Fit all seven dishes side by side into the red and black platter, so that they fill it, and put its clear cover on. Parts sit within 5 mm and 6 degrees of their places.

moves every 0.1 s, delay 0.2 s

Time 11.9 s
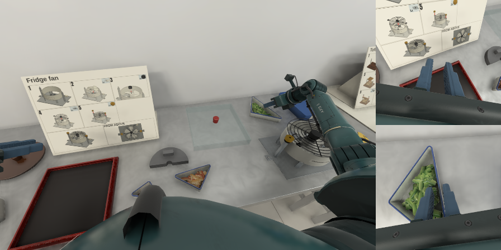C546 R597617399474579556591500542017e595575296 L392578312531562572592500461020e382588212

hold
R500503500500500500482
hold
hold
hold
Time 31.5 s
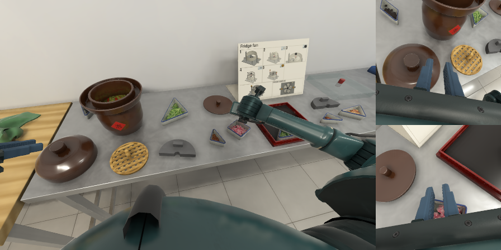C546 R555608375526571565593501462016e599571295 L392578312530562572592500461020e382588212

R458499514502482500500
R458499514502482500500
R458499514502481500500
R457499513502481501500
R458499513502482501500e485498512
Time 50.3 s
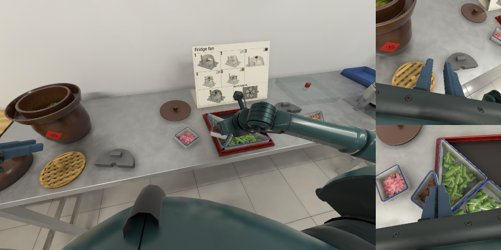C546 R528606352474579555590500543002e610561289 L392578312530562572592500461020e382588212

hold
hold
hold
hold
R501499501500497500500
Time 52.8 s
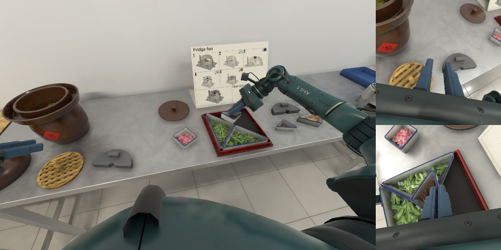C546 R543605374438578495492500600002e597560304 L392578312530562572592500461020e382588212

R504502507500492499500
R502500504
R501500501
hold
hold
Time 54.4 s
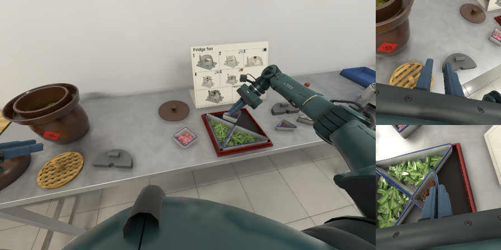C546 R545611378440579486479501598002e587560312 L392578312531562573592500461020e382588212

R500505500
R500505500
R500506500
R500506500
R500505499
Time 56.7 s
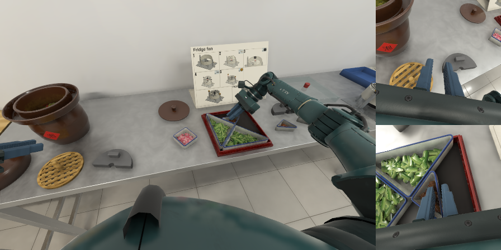C546 R545615377440578486479501598013e587561311 L392578312531562572592500461020e382588212

R486490491500510502500
R480495487500514503500
R476498485500517504500
R475500484499518504500
R476500484500518504500
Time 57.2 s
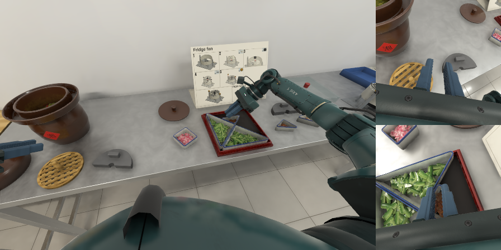C546 R538610373436577498497500600013e597563302 L392578312531562573592500461020e382588212

R476500484500518504500
R476500484501517503503
R476501485501517503500
R476501484501518504500
R477500484501518504500
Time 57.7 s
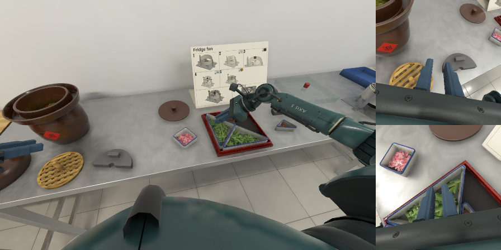C546 R524610365434573521530500596016e606563294 L392578312531562573592500461020e382588212

R477500484501518503500
R477500485501518503500
R477501485502518503500
R480500486502517503500
R482499488502516503500
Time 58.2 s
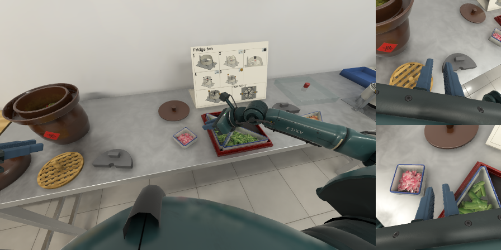C546 R512610356441568543559500581016e605568291 L392578312531562572592500461020e382588212

R487499492502512502500
R492500495501507501500
R497500498501503500500
hold
hold
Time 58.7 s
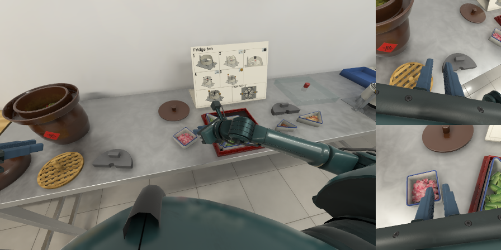C546 R504610351449565557574500567016e600577289 L392578312531562572592500461020e382588212

R497503504
R493506507
R489511511
R486515513499500501500
R489516511
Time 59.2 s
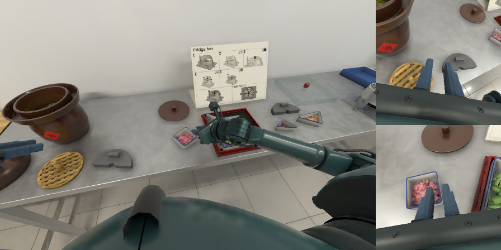C546 R502611353449564557574499567016e597579291 L392578312531562572592500461020e382588212

R493515507e492505503
R497512503
R498508502
hold
hold
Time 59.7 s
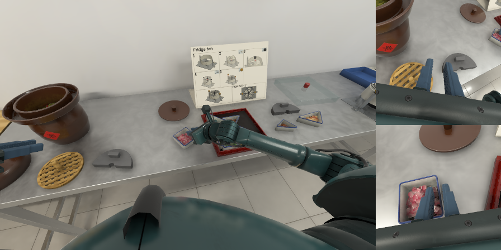C546 R498619357449565557575501567016e592582292 L392578312531562572592500461020e382588212

R501503500500500499484
hold
hold
R501503499
hold
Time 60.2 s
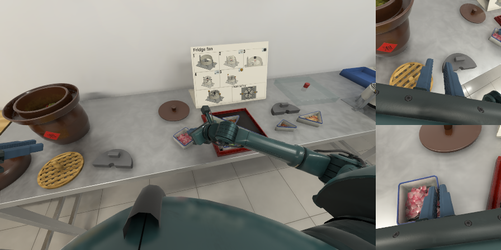C546 R497619358449564557574500567003e592583292 L392578312531562573592500461020e382588212

R501503499499500500500
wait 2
R501499498
R501493498
R501480499
R502469500
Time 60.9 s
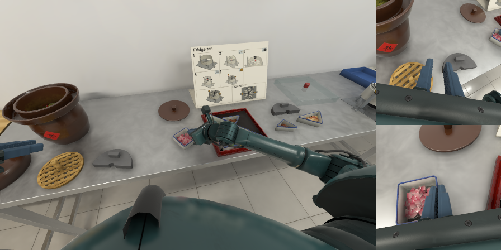C546 R498618357449565557574500567003e592582292 L392578312531562572592500461020e382588212

R508469502500499500500
R516474505500498500500
R528484508500497500500
R538492511500496500500
R545497513500495500500e532466487
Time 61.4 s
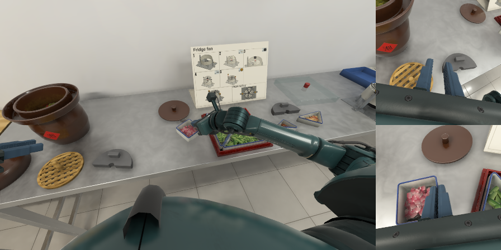C546 R505605359448565555573500569003e599574293 L392578312531562573592500461020e382588212

R548499515500494500500
R549500515500494500500
R549500514500494501500
R549499514500495501500
R549500514500495500500
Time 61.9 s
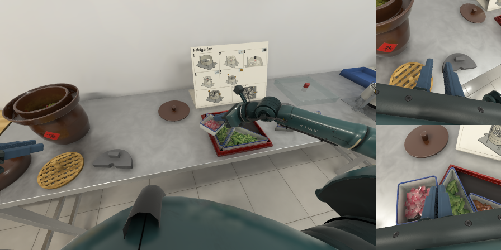C546 R530605366442565550565500576003e613557286 L392578312531562573592500461020e383588212

R548501514500494500500
R547502514500494501500
R546504512500495501500
R542505511500496500500
R531504509501497500500
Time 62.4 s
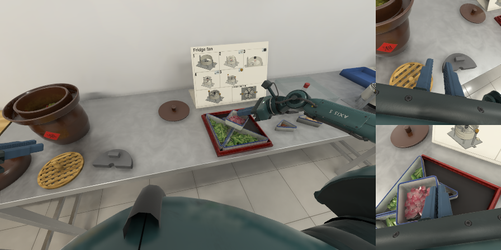C546 R557606374437564544558501581002e617553281 L392578312531562573592500461020e382588212

R520503505500498500500
R509501502500499500500
R503499501
hold
hold
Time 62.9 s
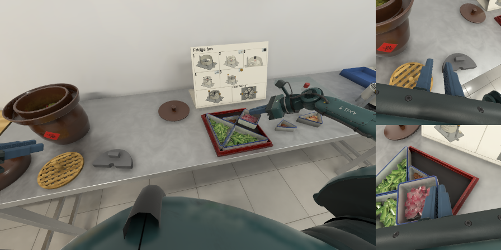C546 R567607376436564542555500583002e616555282 L392578312531562572592500461020e383588212

R499501500
R498503501500499500500
R498504502
R498504502
R499505501
R500505500
R500506500
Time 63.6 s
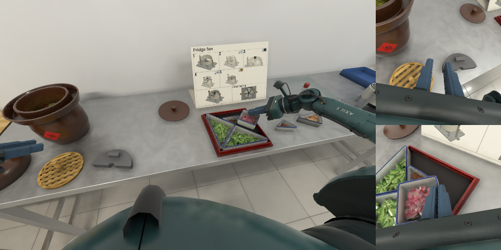C546 R566609377436564542555500584002e615556283 L392578312531562572592500461020e382588212

R500505500
R500505500
R500505500
R500506500
R500506500
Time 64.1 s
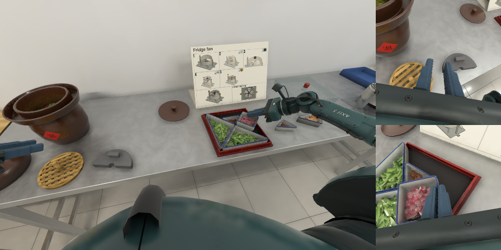C546 R566612377436564542555500584002e615558283 L392578312531562572592500461020e382588212

R500505500
R500505500
R500505499
R499505499
R499505500
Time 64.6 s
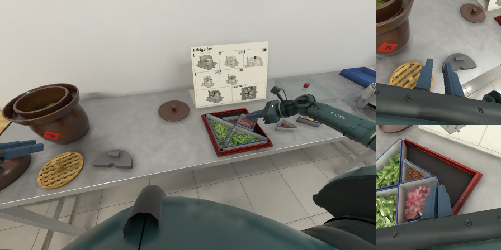C546 R566615377436564542554500584002e614559283 L392578312531562572592500461020e382588212

R499505500
R499505500
hold
R500500500
hold
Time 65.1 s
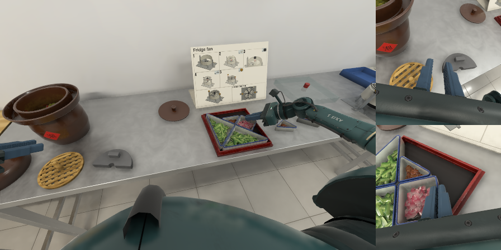C546 R566617377436564542555500584002e613561284 L392578312531562573592500461020e383588212

hold
hold
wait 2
R499500500499500500510 L494501499500498500500
L486502498499496500497
R500497500 L474504496499492500500
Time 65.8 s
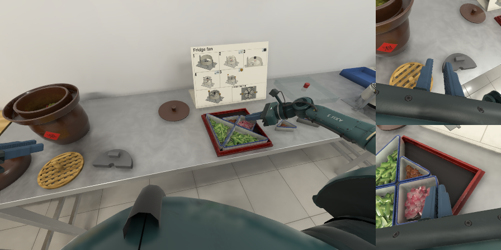C546 R566617377436564541555500584004e613560284 L391578312530562573593500462020e383588212

R500492499 L464506494499489501500
R500485498 L459506493499488501500
R499479496 L461506493498488501500
R496473489501502500500 L470505495498491500500
R493469481501503501504 L480503497499494500500
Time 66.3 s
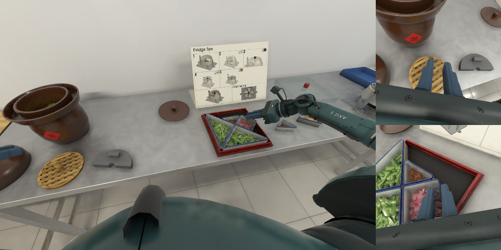C546 R565611376436565541555501584012e615557282 L373581309515564576598500480017e383588208

R490466472500504501500 L490501498
R487465467500505501504
R486464464500506501500
R486464464501505501500
R487466466501505501500
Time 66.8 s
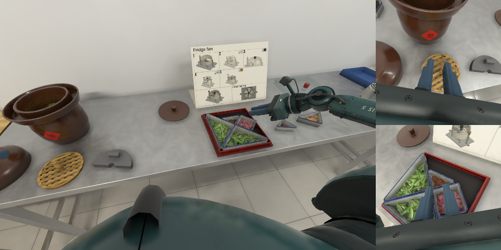C546 R560593362439563548562500578018e624537270 L368582308511564576599500485017e383587208

R488469469500505501500
R490477477500503501500
R494485485500502501503
R497493493
hold
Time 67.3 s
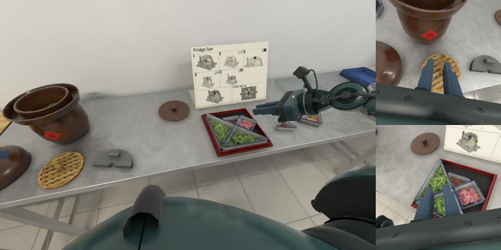C546 R554578347442562553568500573020e624516260 L368582308511564576599500485017e383587208

hold
R500500501
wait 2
B501501500
B505506500
B511512500
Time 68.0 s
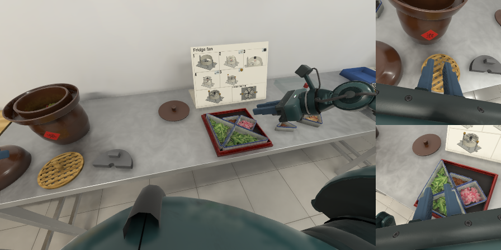C546 R554578347442562553568501573021e623516259 L368582308511564576599500485017e383587208

L499501501 B517518500
B522524500
B527528500
B530532500
B532534501
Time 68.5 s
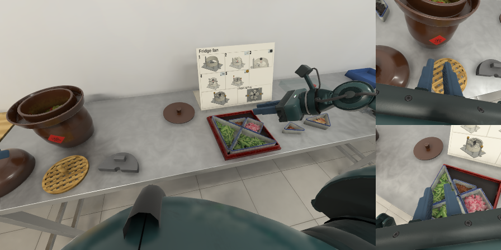C546 R554578347442562553568501573021e621516261 L368582308511564576599500485017e381587209

B532535501
B532535500
B532534500
B530531500
B526528500
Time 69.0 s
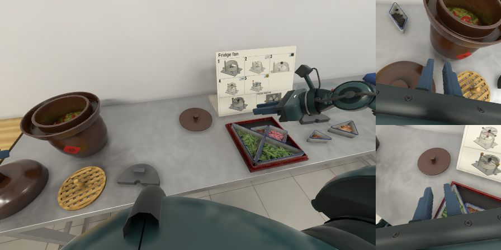C546 R554578347442562553568501573021e621516261 L368582308511564576599500485017e381587209

B522524500
B517519501
B512513501
B506506500
hold
